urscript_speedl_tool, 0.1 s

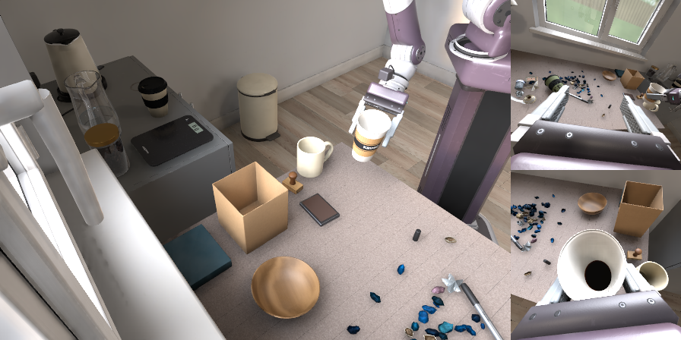R 256 589 745, -43 70 -56, -85 -12 51, 75. L 673 443 522, -88 29 -38, -42 -10 90, 94. Camera 781, -3 68 73, 100 5 0

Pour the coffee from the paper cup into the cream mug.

speedl(in_tool([-0.040, 0.175, -0.046, -0.62, -0.10, 0.29]), a=5) # right
rq_move(54) # right
speedl(in_tool([0.000, 0.000, 0.000, 0.00, 0.00, 0.00]), a=5) # left
rq_move(0) # left
